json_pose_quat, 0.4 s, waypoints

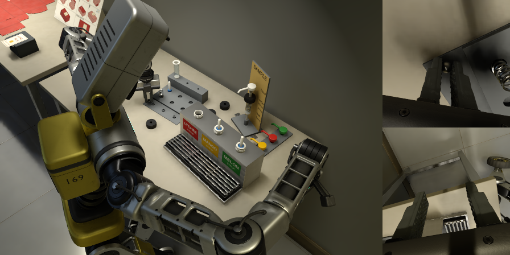R 449 -340 243, 0 0 -100, -96 -29 0, 50. L 293 477 20, 0 0 -100, 97 -24 0, 13. Base. Camera -2 -694 1062, 28 64 -72, 92 -40 0
{"right": {"position": [0.449, -0.340, 0.243], "rotation": [0.002, 0.805, -0.594, 0.000], "gripper": 0.050}, "left": {"position": [0.293, 0.477, 0.020], "rotation": [0.002, 0.787, 0.617, -0.001], "gripper": 0.013}, "base": [0.000, 0.000, 0.000]}

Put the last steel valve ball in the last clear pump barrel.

{"left": {"position": [0.378, 0.501, 0.137], "rotation": [0.003, 0.813, 0.582, 0.000], "gripper": 0.010}}
